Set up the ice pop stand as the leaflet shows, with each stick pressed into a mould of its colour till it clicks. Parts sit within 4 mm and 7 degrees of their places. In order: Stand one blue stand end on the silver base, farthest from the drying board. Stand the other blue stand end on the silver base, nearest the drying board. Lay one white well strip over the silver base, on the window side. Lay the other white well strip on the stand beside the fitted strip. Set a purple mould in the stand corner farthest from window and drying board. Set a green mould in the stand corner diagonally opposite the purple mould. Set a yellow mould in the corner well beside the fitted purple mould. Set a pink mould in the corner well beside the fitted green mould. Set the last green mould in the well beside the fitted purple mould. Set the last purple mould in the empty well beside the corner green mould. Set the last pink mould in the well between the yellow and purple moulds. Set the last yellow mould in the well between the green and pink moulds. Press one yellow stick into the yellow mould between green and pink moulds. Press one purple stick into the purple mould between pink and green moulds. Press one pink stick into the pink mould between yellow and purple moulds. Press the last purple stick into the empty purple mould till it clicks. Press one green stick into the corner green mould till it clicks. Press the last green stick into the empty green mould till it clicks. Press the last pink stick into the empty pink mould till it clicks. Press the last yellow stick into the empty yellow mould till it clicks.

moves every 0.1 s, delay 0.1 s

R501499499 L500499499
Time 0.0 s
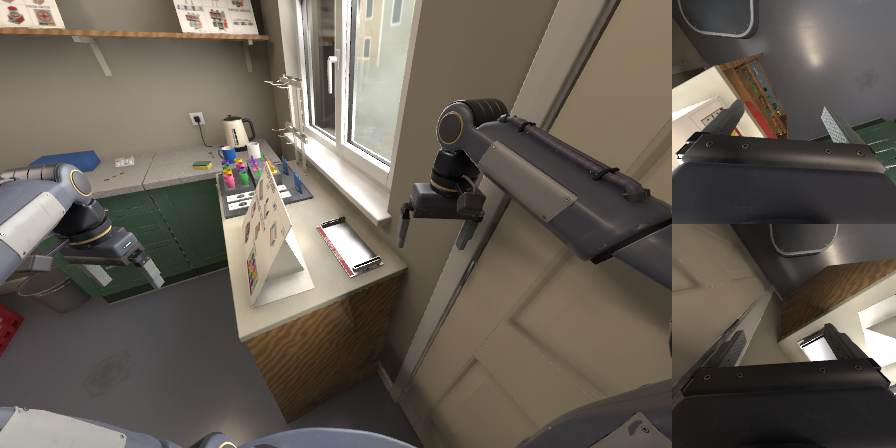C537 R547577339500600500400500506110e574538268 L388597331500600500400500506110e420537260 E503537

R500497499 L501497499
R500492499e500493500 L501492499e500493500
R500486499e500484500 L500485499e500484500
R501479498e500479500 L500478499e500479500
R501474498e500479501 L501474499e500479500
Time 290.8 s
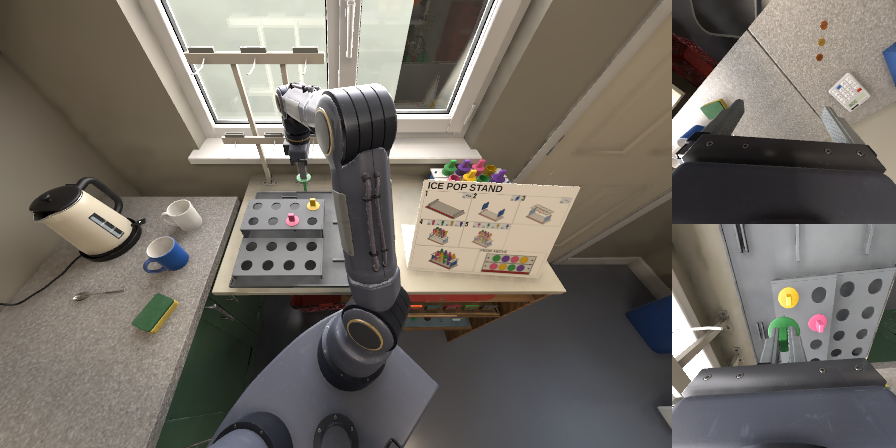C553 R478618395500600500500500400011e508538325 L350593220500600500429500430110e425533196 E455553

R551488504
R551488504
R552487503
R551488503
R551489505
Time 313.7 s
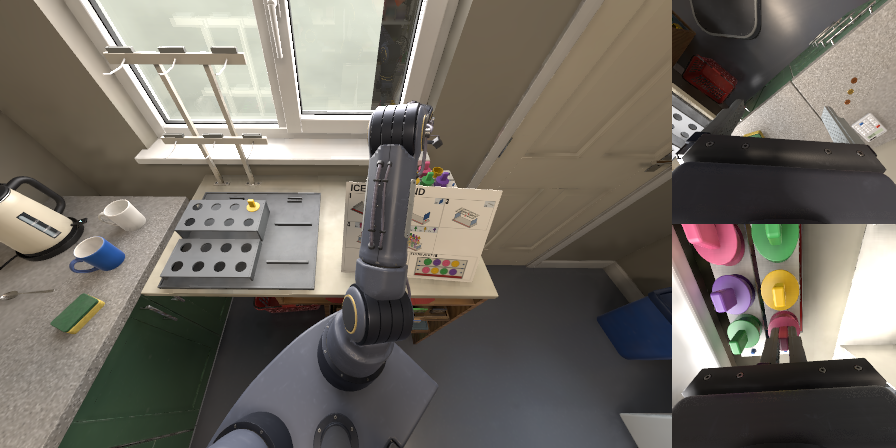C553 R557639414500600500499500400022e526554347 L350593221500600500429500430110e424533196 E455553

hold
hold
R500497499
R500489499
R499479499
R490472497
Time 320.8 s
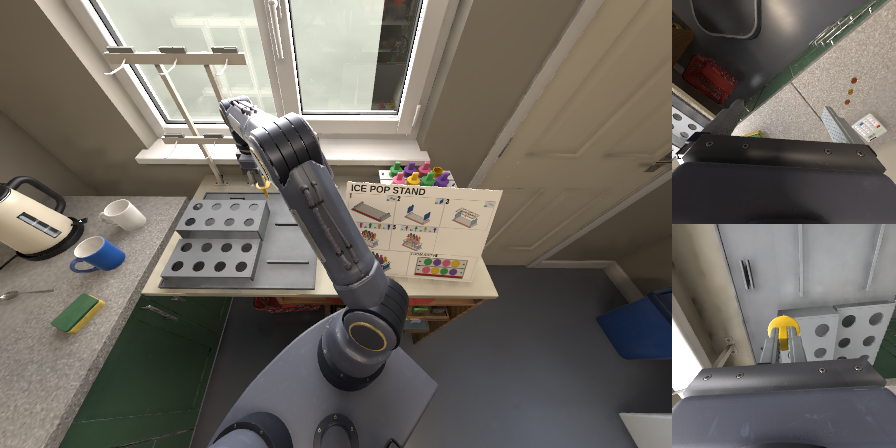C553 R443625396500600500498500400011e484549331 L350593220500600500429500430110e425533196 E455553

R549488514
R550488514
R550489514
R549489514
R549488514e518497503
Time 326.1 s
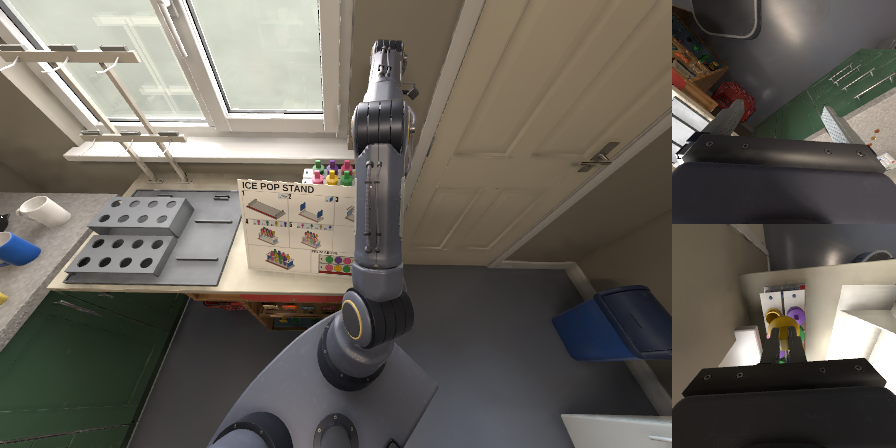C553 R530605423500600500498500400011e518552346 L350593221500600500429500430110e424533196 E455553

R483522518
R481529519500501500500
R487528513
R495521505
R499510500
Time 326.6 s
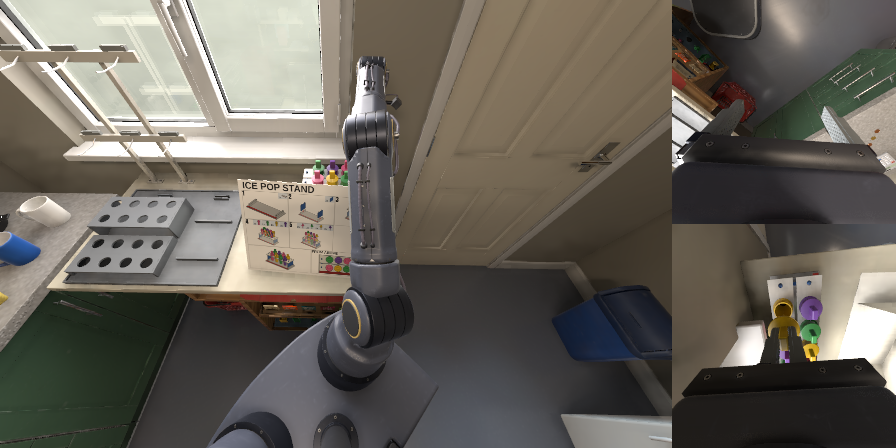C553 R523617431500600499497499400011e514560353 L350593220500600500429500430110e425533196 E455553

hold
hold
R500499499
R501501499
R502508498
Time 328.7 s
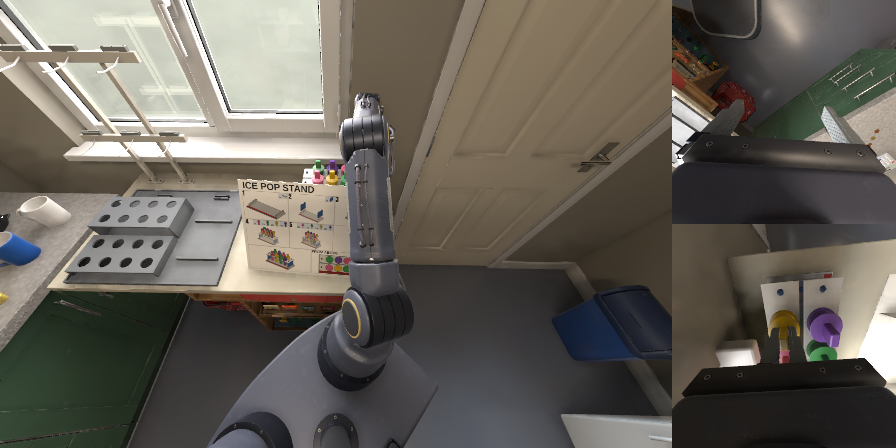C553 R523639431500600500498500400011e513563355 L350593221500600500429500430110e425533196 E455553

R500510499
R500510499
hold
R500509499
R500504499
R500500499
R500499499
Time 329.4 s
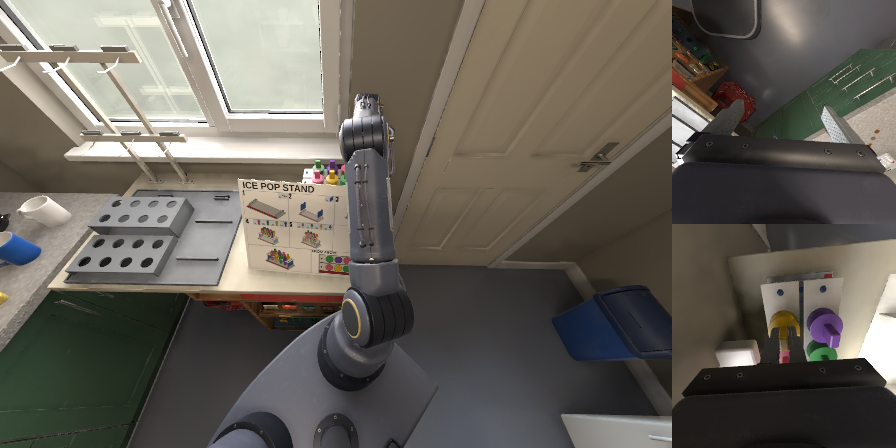C553 R523639431500600500498500400011e513563355 L350593221500600500429500430110e424533196 E455553

hold
hold
hold
R500499499500500501517
hold
hold
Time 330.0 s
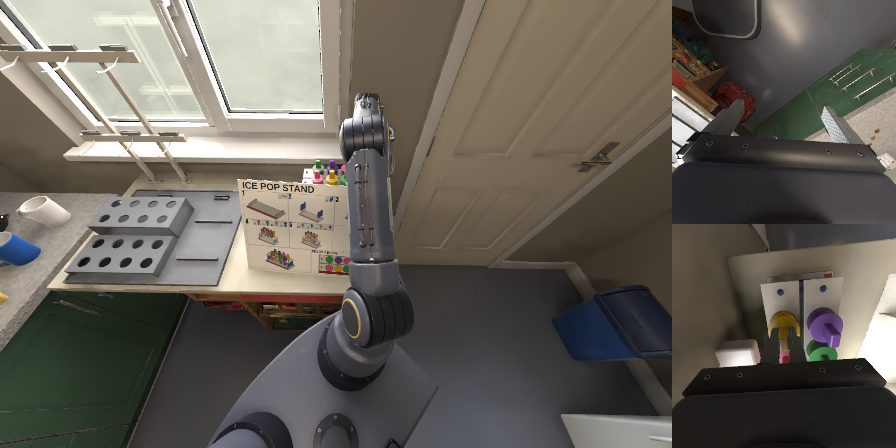C553 R523639431500600500498500400011e513563355 L350593220500600500429500430110e424533196 E455553

hold
R501499499
hold
R501497499
R500489499
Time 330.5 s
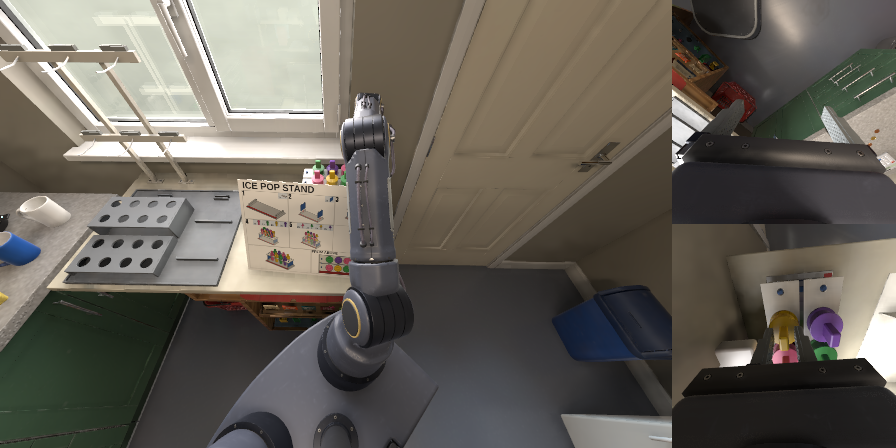C553 R523639431499600500498500400028e514563355 L350593220500600500429500430110e424533196 E455553

R500479499e497496497
R502466497e498493494
R503456494
R506453488
R508452484
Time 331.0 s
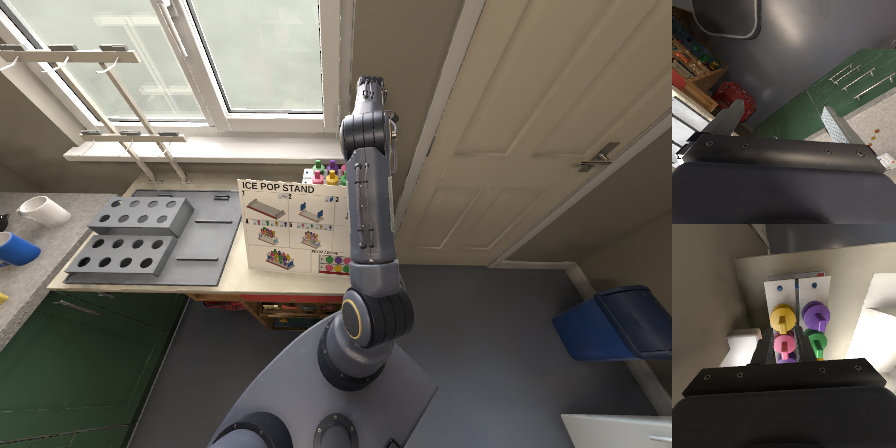C553 R524622429499600500498500400028e514557350 L350593220500600500429500430110e425533196 E455553

R508453482
R508456483
R506466486
R505477491
R503489495
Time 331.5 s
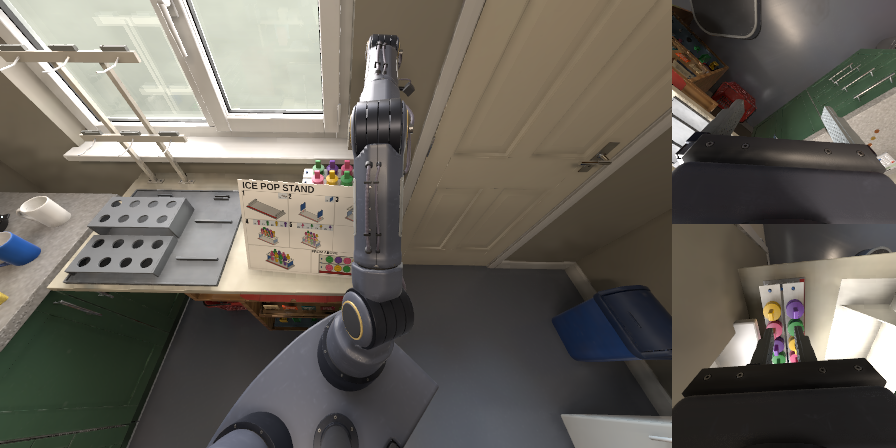C553 R527600421499600500498500400028e518550344 L350593221500600500429500430110e424533196 E455553

hold
hold
hold
hold
hold
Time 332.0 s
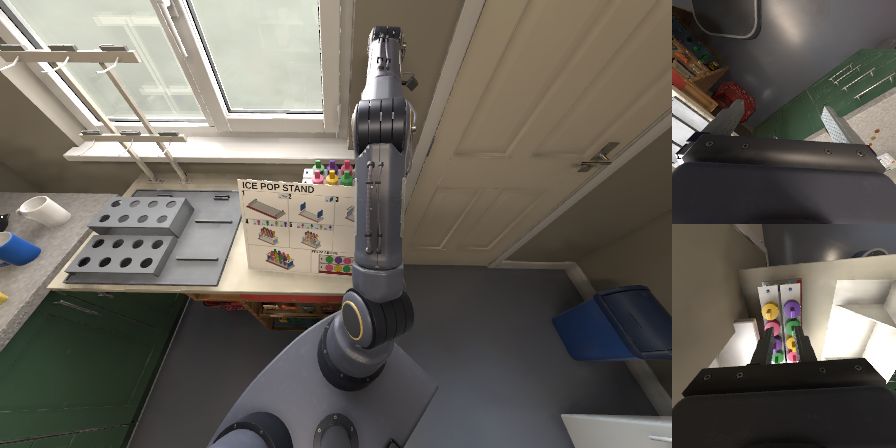C553 R528599421499600500498500400028e518550344 L350593221500600500429500430110e424533196 E455553

hold
hold
hold
hold
hold
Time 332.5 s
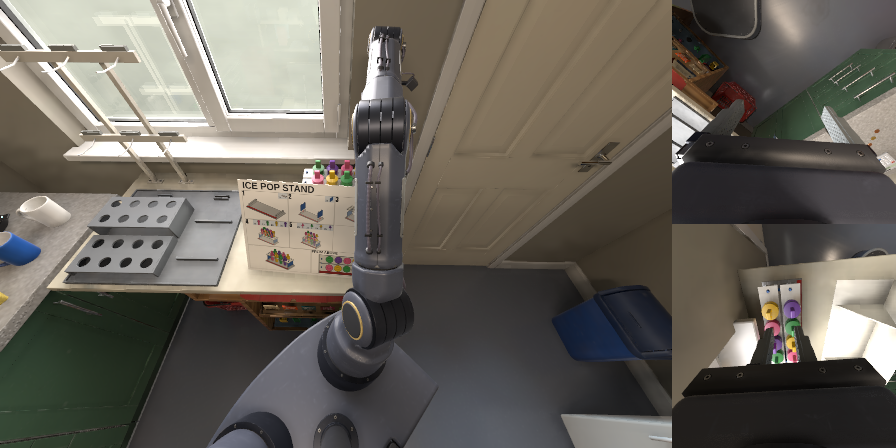C553 R528599421499600500498500400028e518550344 L350593220500600500429500430110e424533196 E455553

done
